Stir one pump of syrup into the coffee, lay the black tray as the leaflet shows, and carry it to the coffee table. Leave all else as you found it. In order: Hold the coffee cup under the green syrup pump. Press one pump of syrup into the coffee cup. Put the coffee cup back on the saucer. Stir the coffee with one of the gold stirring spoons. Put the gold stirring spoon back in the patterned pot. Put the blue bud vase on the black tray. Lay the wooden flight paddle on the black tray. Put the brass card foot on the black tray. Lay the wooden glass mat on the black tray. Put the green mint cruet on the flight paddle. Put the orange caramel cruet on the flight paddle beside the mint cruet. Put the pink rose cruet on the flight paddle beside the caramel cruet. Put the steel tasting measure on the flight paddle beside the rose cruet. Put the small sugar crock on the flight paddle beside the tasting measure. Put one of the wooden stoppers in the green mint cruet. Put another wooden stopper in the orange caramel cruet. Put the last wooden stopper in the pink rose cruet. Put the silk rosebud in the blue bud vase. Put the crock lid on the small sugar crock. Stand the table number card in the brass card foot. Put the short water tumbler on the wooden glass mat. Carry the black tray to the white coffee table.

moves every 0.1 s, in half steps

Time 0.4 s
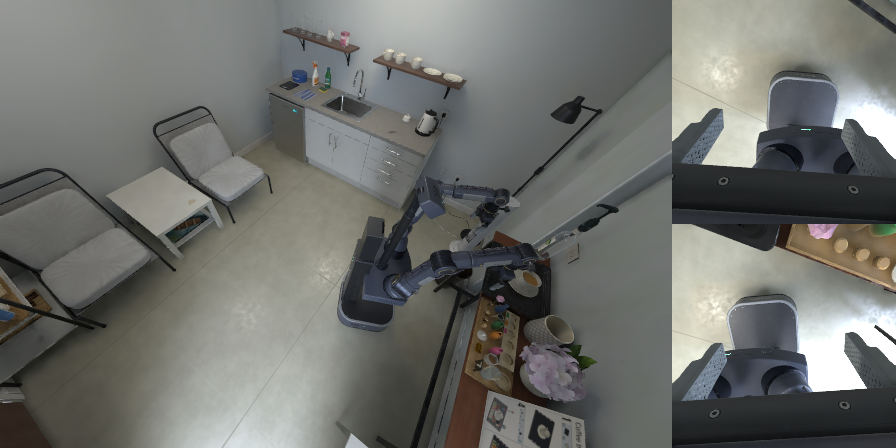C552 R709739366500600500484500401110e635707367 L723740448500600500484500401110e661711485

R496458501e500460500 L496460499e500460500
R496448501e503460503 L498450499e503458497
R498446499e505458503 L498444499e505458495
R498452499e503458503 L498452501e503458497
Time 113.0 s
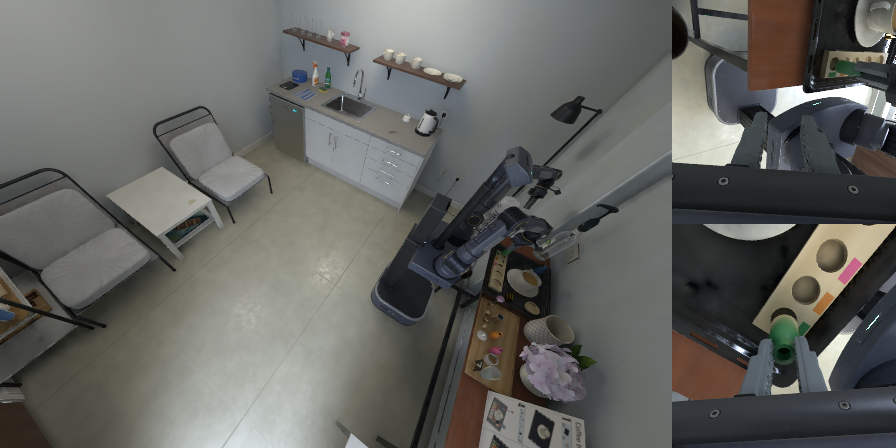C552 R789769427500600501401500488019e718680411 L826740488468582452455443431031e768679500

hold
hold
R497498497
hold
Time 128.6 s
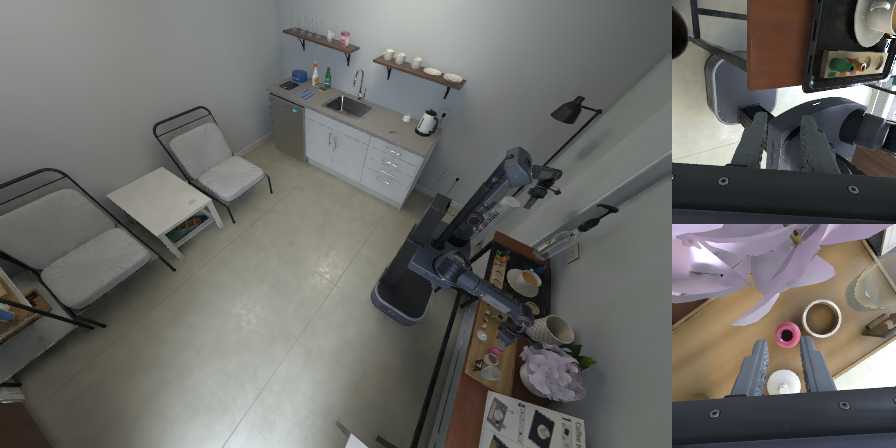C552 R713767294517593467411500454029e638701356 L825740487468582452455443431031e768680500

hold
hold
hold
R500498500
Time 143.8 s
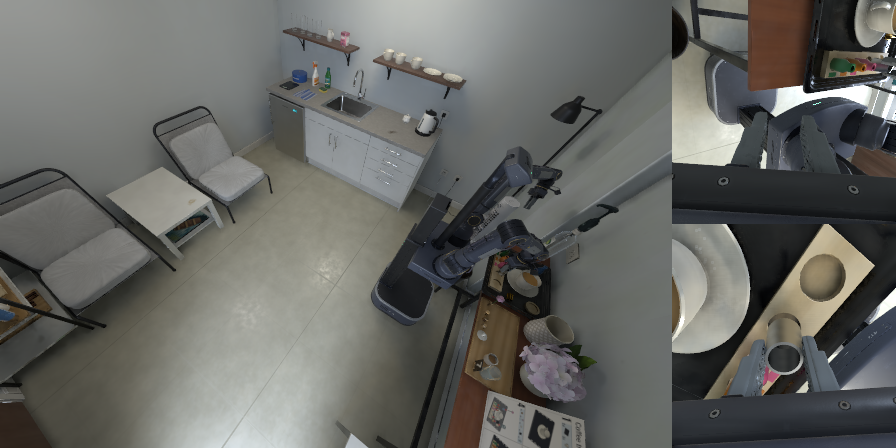C552 R769774394500600500401500488033e701674388 L826740488468582452455443431031e768680500

R497520503
R496524501
R496520499
R496520499
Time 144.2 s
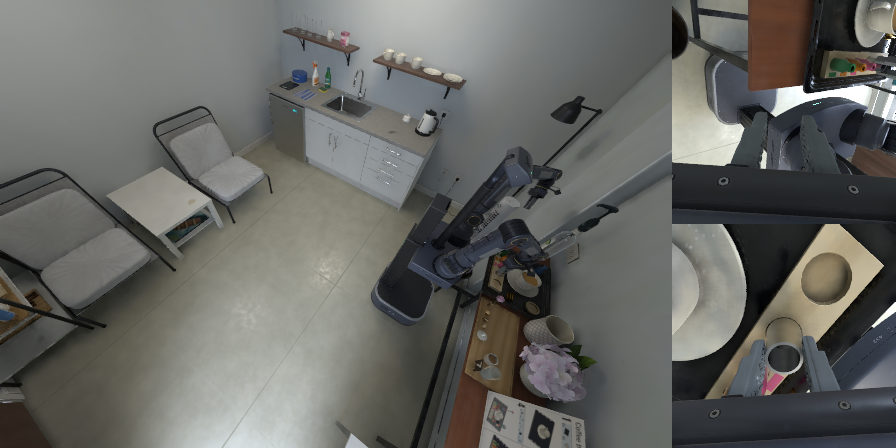C552 R768779394500600500401500488033e704675389 L826740488468582452455443431031e768680500

R498518501
R498510501
hold
hold
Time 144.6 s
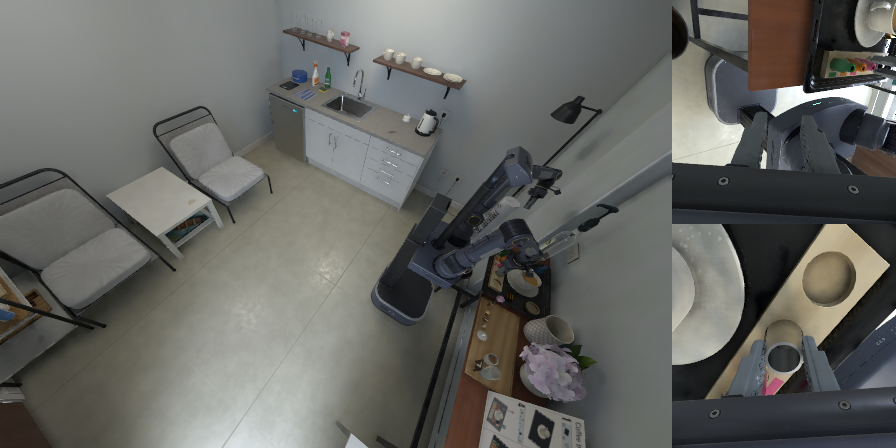C552 R769781394500600500401500487033e706675389 L826740488468582452455443431031e768679500

R496500499500500500510
R496500499500500500509
hold
hold
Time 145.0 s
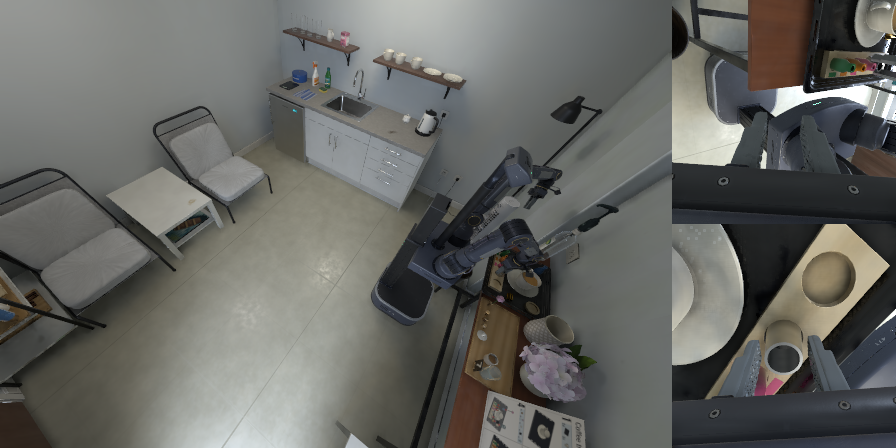C552 R768781394500600500401500487043e706675389 L826740488468582452455443431031e768680500

hold
hold
R498488499
R498468499
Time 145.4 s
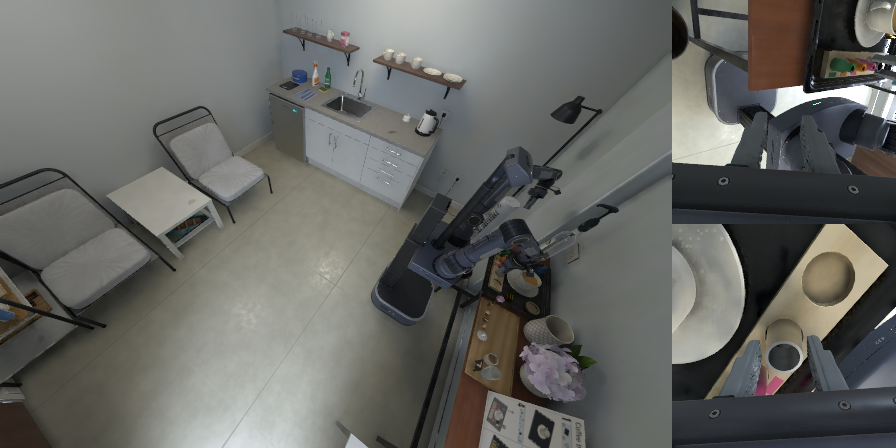C552 R769779394500600500401500488042e705675389 L826740488468582452455443431031e768680500

R493448496500500500513
R486432490
R472434474496500499500
R447446451494500498500
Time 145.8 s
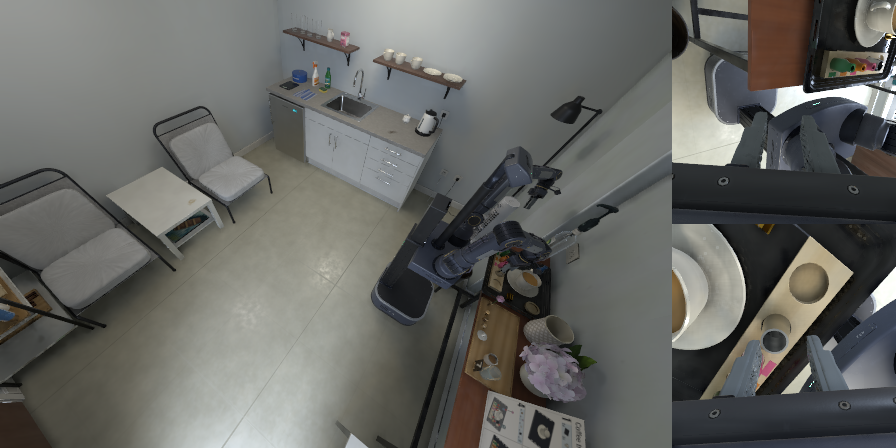C552 R766767392501600499401501488042e695674385 L826740488468582452455443431031e768679500

R430460436492500500500
R425464431492500500500
R425466431492500500500
R426470427492500500500
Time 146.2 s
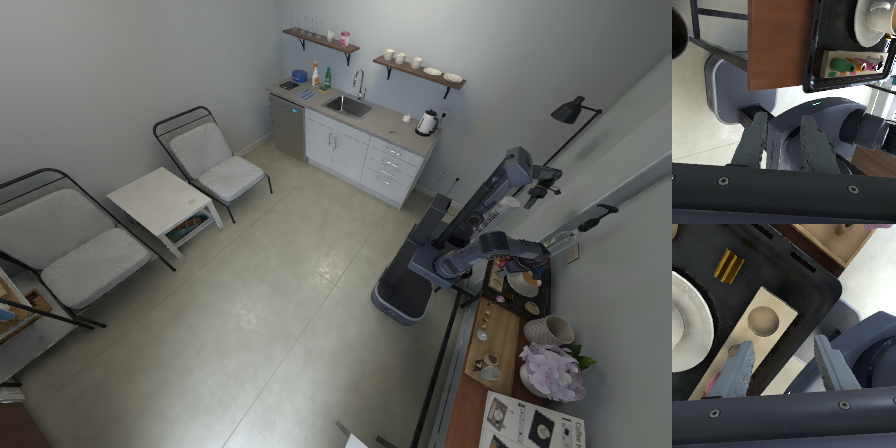C552 R749758376502600493401501487055e676677373 L826740488468582452455443431031e768680499

R427474421490500499500
R430480418490500499500
R435484415490500499500
R437488409487500501500e430542467
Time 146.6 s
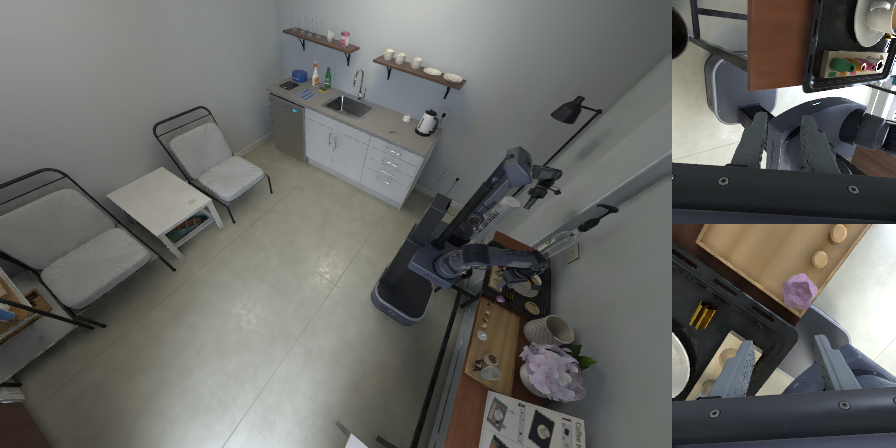C552 R735754358503599486401501487055e657685364 L826740488468582452455443431031e768680499

R441494410487500501500
R444496407488500499500
R444500405488500499500
R446506404487500501500e455532497
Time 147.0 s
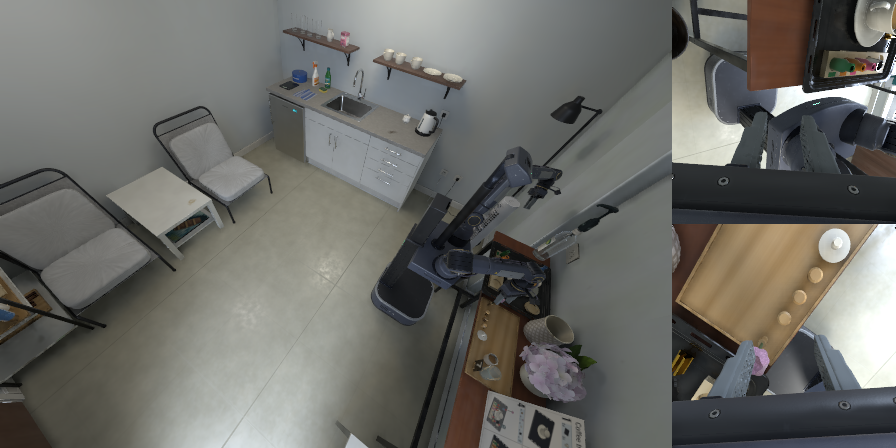C552 R723754338504598478401501487055e645693361 L826740488468582452455443431031e768679499

R451512403487500501500e463528499
R457516404488500499500e473520501
R459524403490500499500e481512503
R464530406490500499500e492506500
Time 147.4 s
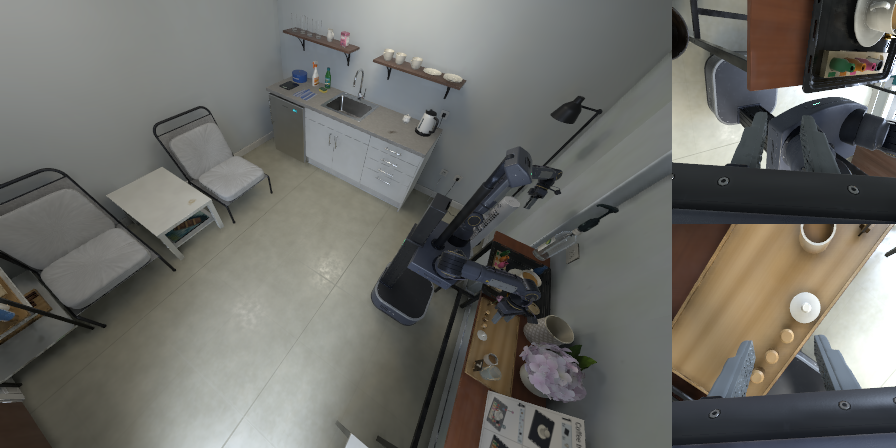C552 R714759317504596472401500487055e638698361 L825740487468582452455443431031e768679500

R468536407490500499500e501502496
R473542406490500499500e509498490
R476546407490500499500e513500483
R478544408492500498500e513506472
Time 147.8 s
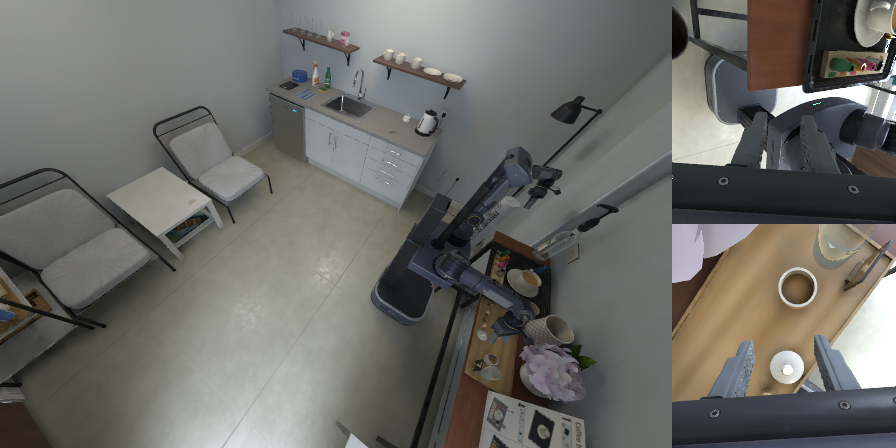C552 R708768298504594466401500488055e639699358 L826740487468582452455443431031e768679500

R480540418492500498500e510512470
R483530438
R489518462
R496504484
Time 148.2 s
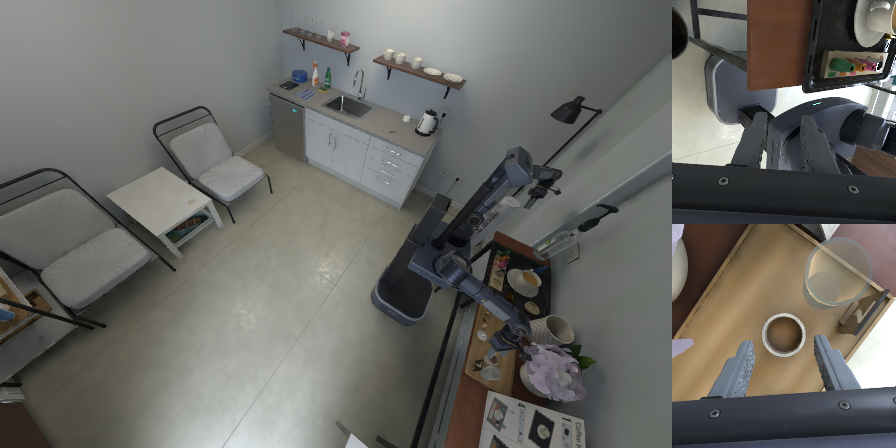C552 R705774286505593464401501488055e641701352 L825740487468582452455443431031e768679500

R499498498496500501500
hold
hold
R501510496
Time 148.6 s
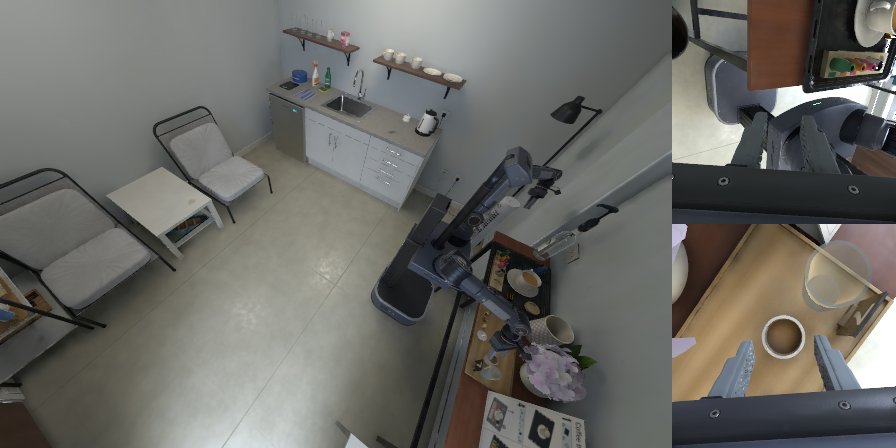C552 R705774286504593463401500488055e641701353 L826740487468582452455443431031e768679500

R502522492
R503528490
R501528490
R501526490
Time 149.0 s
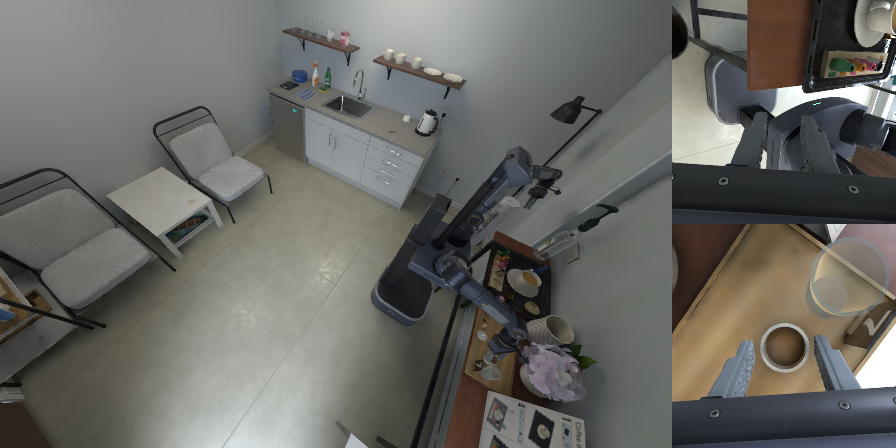C552 R706781284504593463401500487055e642703349 L826740487468582452455443431031e768679500

R500524492
R499514496
hold
hold
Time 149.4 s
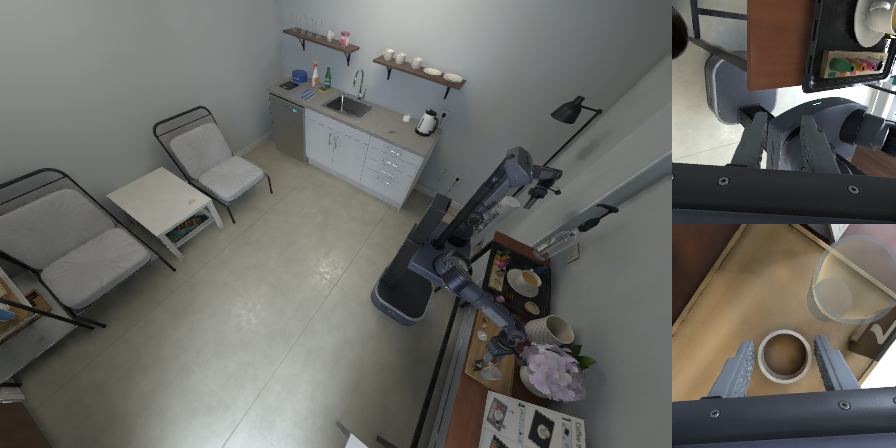C552 R706783282504593463401500488055e642705347 L826740487468582452455443431031e768679500

R499498502500500500460
R499498502500500500460
R498498501500500500460
hold
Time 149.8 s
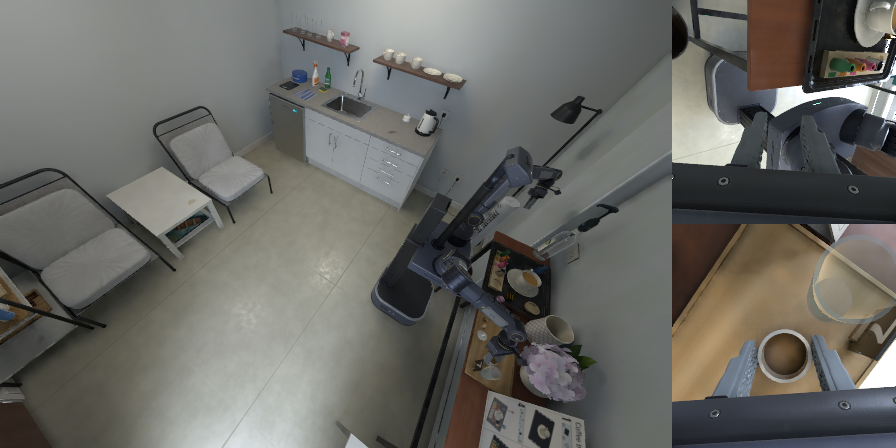C552 R706783283504593463401500488045e642705347 L826740487468582452455443431031e768679500

R499498502500500500460
R499498502500500500490
R499496504500500500490
R497480510500500500490
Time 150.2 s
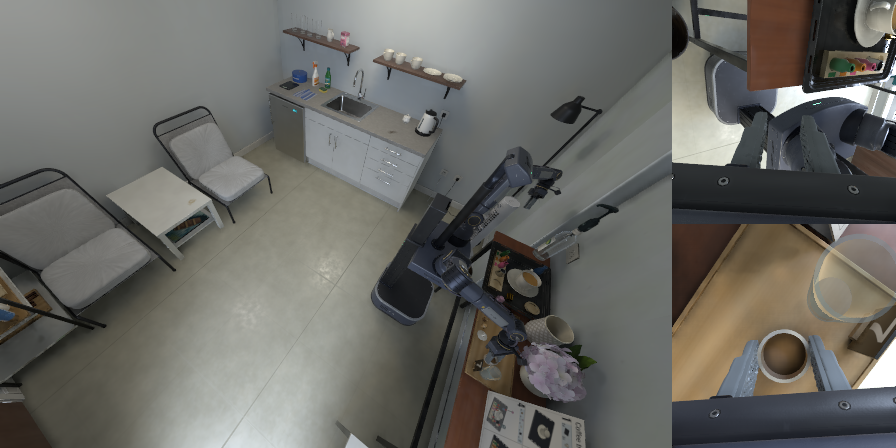C552 R706783283504593463401500488044e642705347 L826740487468582452455443431031e768679500

R497460520e493484527
R500442539e493472542
R507432560500502500500e495464552
R512428573500504500500e493468552
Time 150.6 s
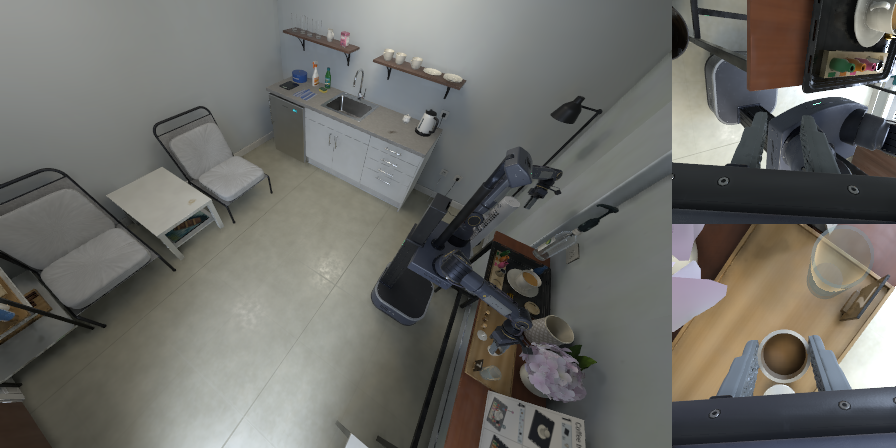C552 R707770292504593462401500488044e641699355 L826740487468582452455443431031e768679500

R515428576e485484544
R516428581500504500500e481496532
R516434581e484502521
R522440584502504501500e491500512
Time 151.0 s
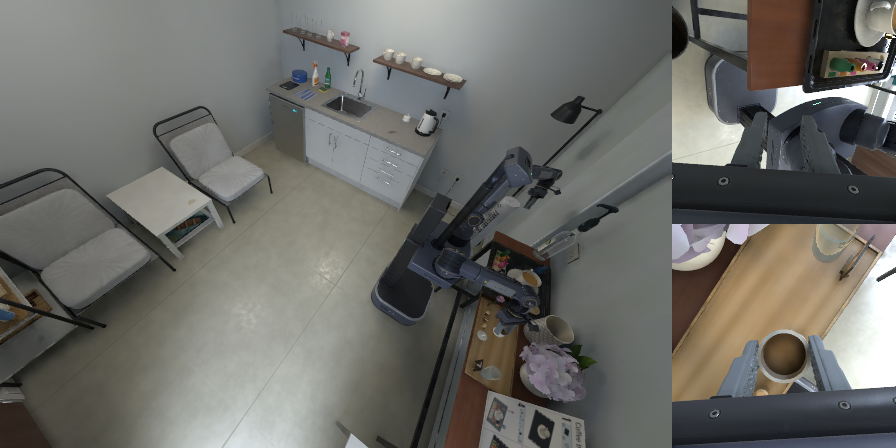C552 R711755310503592462400500491044e638697363 L825740487468582452455443431031e768679500

R529448588502506499500e501496504
R534460591500506500500e510490501
R538470594500506500500e521484499
R543480596e532478498
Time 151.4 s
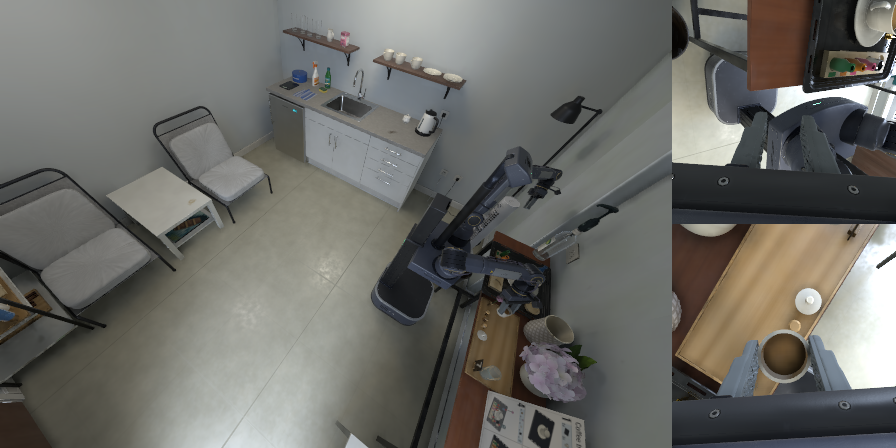C552 R719747329502592462400500495044e640695364 L826740488468582452455443431031e768679500

R548490595502506501500e542472498
R552502596502506501500e556466500
R555512593502506501500
R556522587501504498500
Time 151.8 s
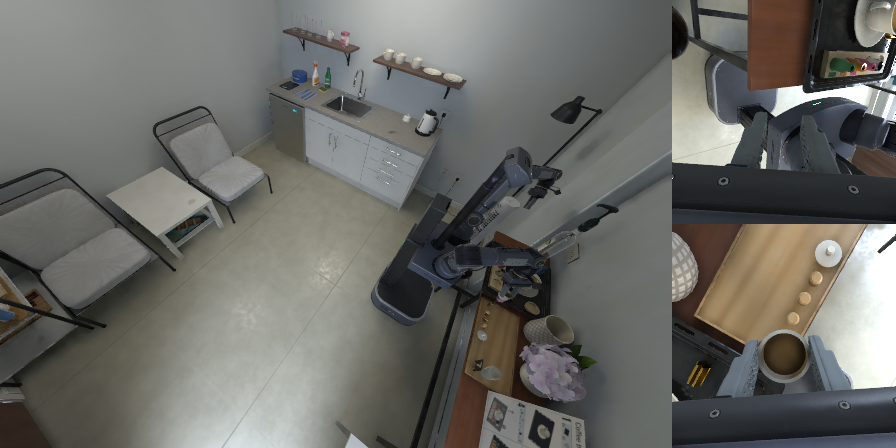C552 R730748349500592462400499499044e651688364 L826740488469582452455443431031e768680500

R557532583501504498500
R559544577501504498500
R561552569501504498500
R560560565502504499500
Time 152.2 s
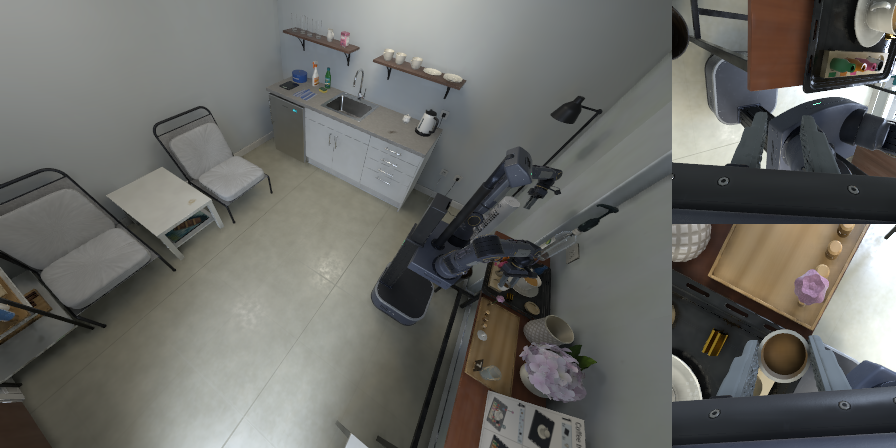C552 R743758364499592462400499502044e669679370 L826740488469582452455443431031e768680500

R559566561502504499500
R558568554
R555566551501502498500
R545554541501502498500
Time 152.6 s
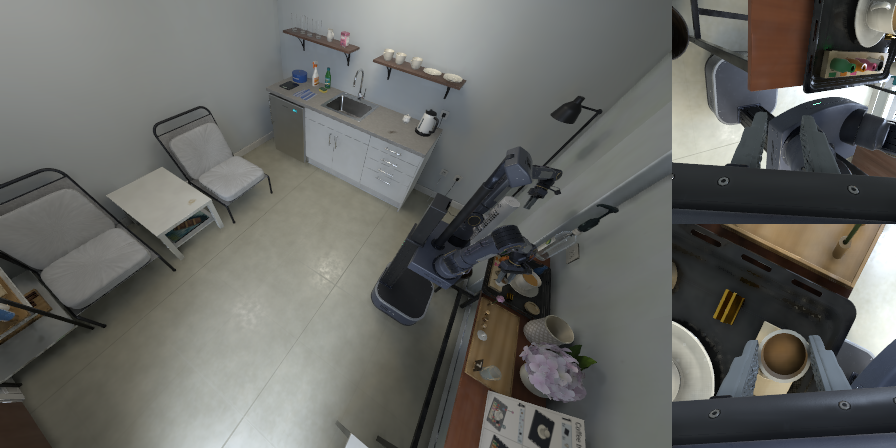C552 R755773376497592462400499504044e692675380 L826740488468582452455443431031e768680500

R532536529e556498537
R514518516
hold
hold
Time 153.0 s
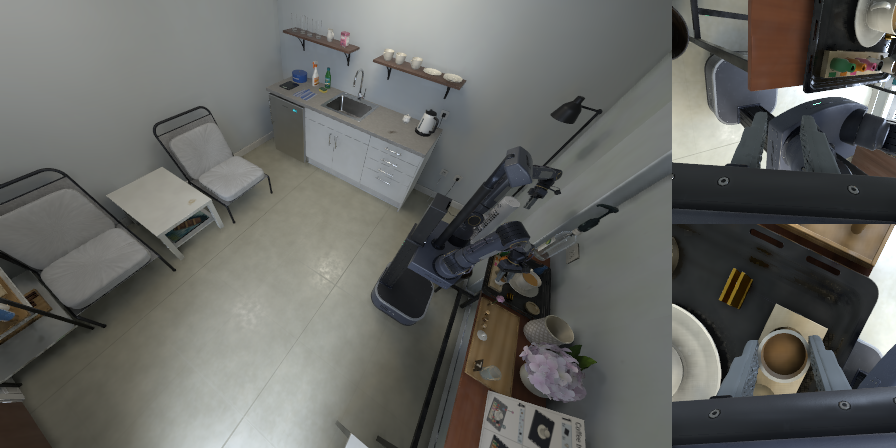C552 R759776379498593462400500505044e700674385 L826740488468582452455443431031e768679500

R499498498
hold
hold
R498508499
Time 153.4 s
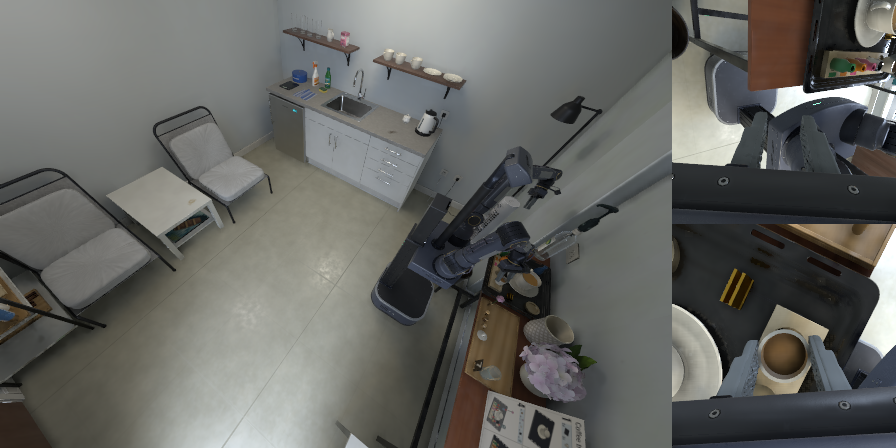C552 R759777379498593462400500504044e700674385 L826740488468582452455443431031e768679500

R497520497
R497524497
R499522498
R498520499
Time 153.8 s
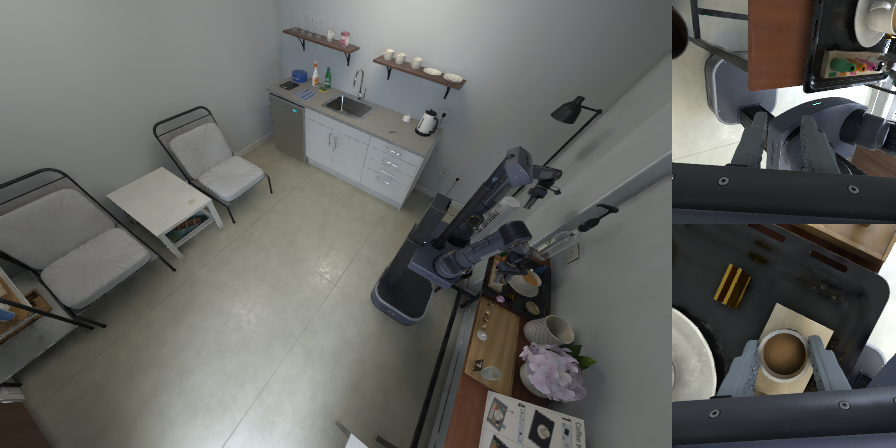C552 R759782378498593462400500504044e703675386 L826740488468582452455443431031e768679500

R496518499
R496510499
hold
hold
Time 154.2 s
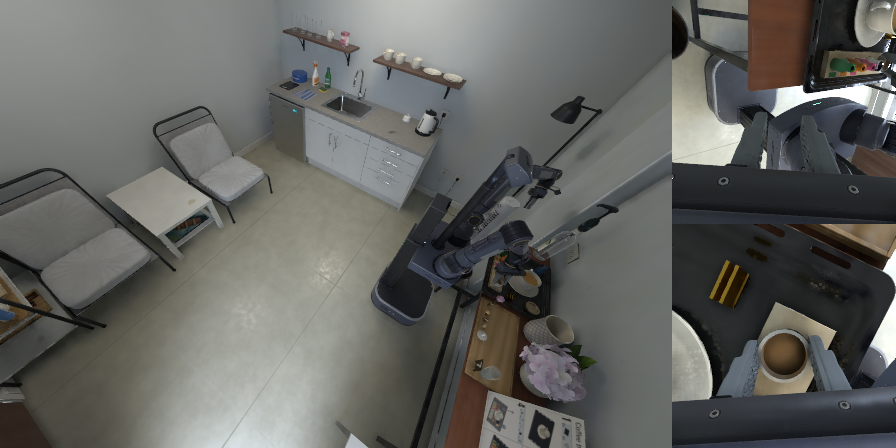C552 R759783378498593462400500504044e705675387 L826740488468582452455443431031e768679500

R496502499500500500510
R496502499500500500509
hold
hold
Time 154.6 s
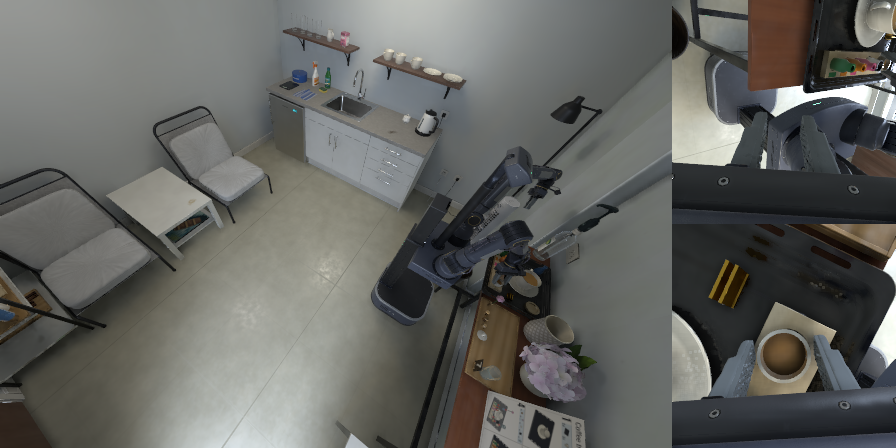C552 R759784378498593462400500504053e705675387 L826740488468582452455443431031e768679500

hold
hold
R498488501
R498468501
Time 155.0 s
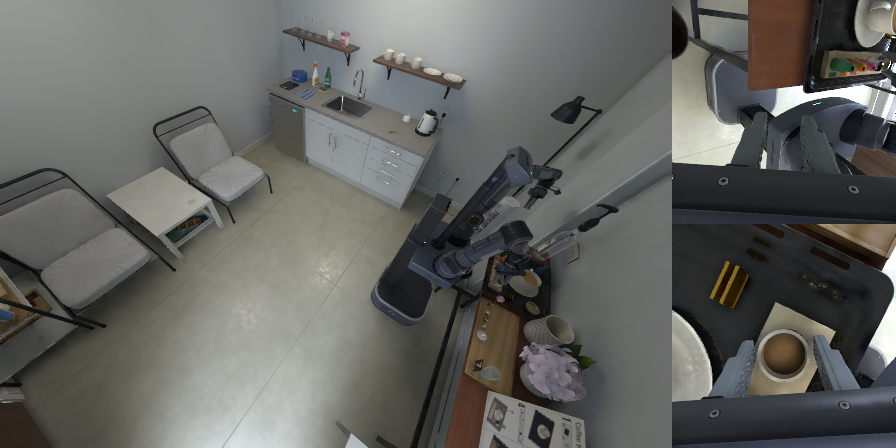C552 R759782378498592462400500504053e705675387 L826740488468582452455443431031e768679500

R491448494502502499500
R482432481505508497500
R473424468507512498477
R465420460509514498500
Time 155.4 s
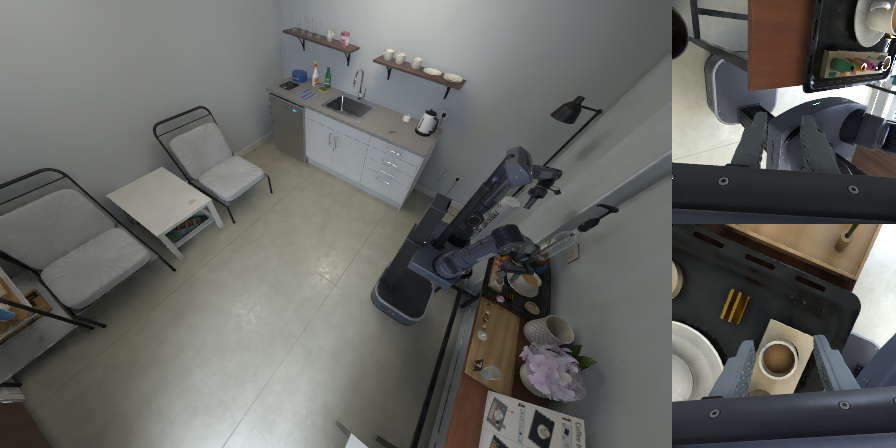C552 R755767374497594466401501511053e692674381 L826740488468582452455443431031e768679500

R457422452511516497500
R452434446514520495500
R448450439516524494500
R446472437518526494500
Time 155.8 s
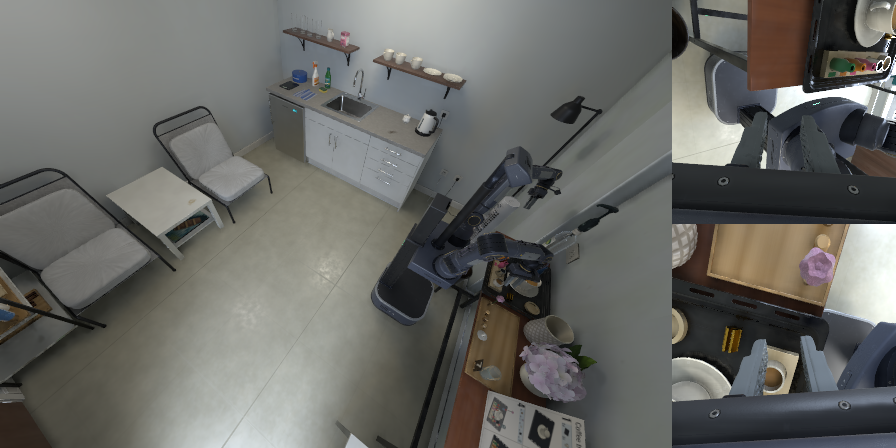C552 R745755362497597478403503526030e673677372 L826740488468582452455443431031e768679499

R443486434520526495500
R442496436518526494500
R439500431518528494500
R440502429517526496500
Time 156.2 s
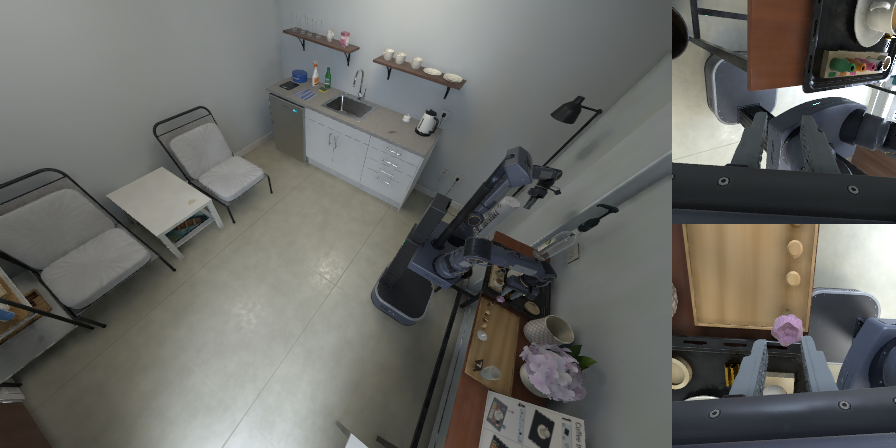C552 R733754347499600493411502545030e660682369 L826740488468582452455443431031e768679499

R447520435516522496500
R457550450511516497500
R473576468505510497500e512496503
R487592486e533488500
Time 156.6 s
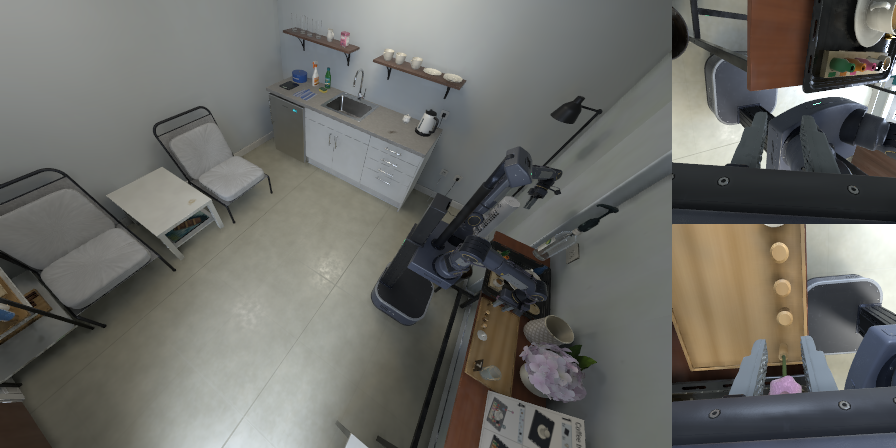C552 R725766337501600500416500554030e658682370 L826740487468582452455443431031e768679500

R496582499
R498564501
R498538501500500500500
R499516502
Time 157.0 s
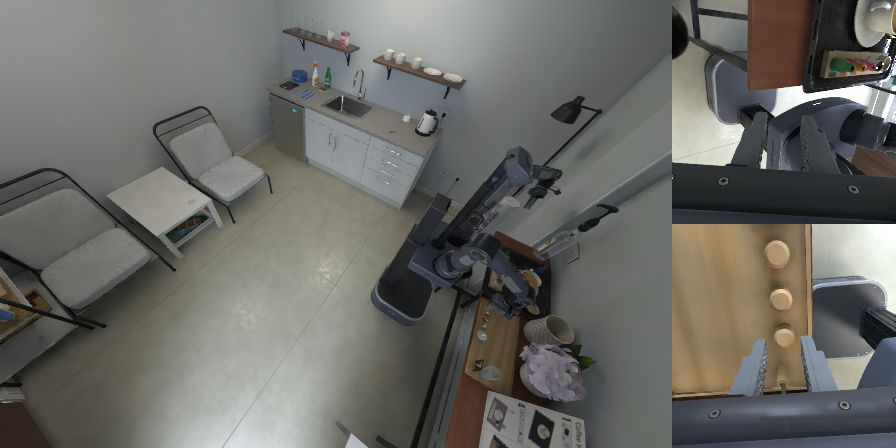C552 R725778337500600500416500554030e667679371 L826740488468582452455443431031e768679500

hold
hold
hold
hold
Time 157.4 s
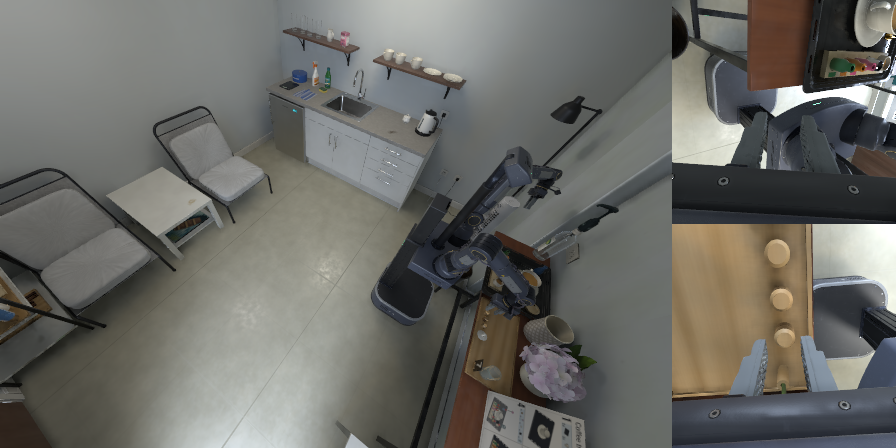C552 R725778338500600500416500554030e667679371 L826740488468582452455443431031e768679500

hold
R499500502
hold
hold
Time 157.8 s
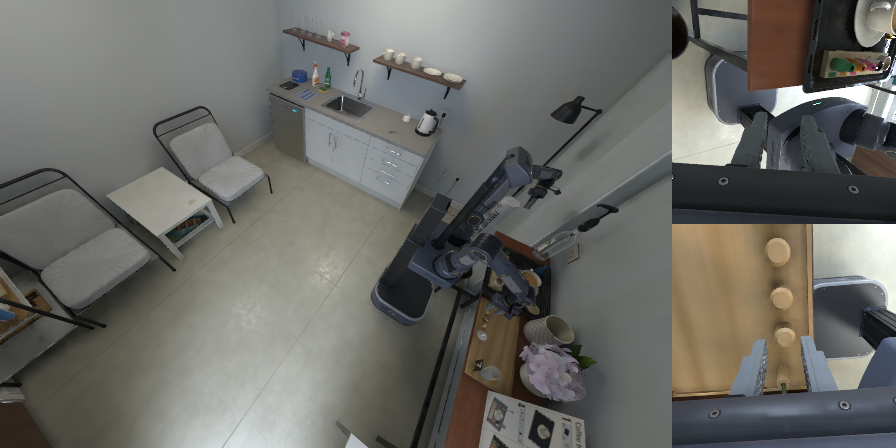C552 R726778338500600500416500554030e667679371 L826740488468582452455443431031e768679500

hold
R496514499
R496528499
R496532501
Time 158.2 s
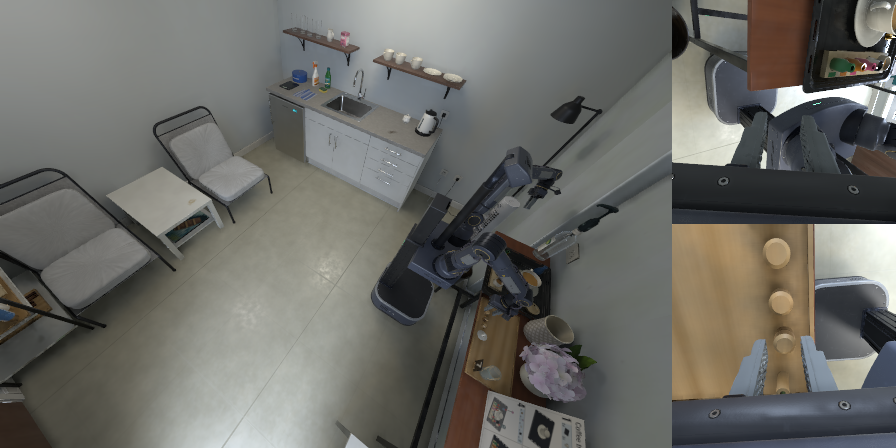C552 R725782338500600500416500554030e670678371 L826740488468582452455443431031e768679500

R498530501
R498518499
hold
hold
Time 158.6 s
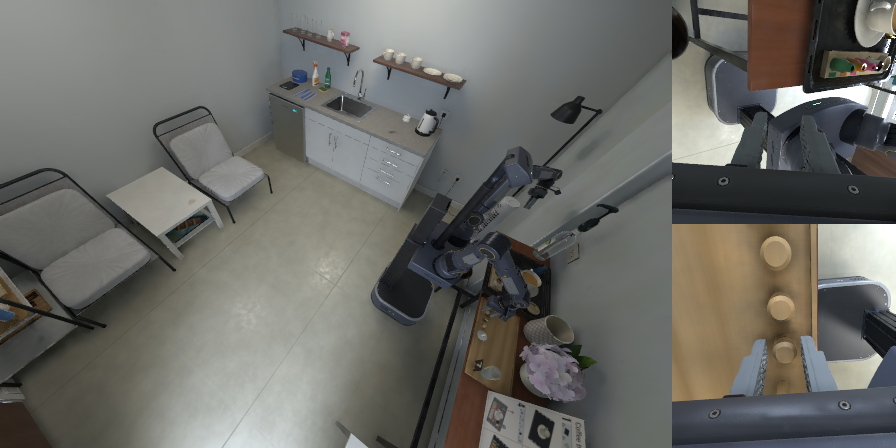C552 R725786337500600500416500554030e675677371 L826740488468582452455443431031e768679500

R498498501500498500470
hold
hold
hold
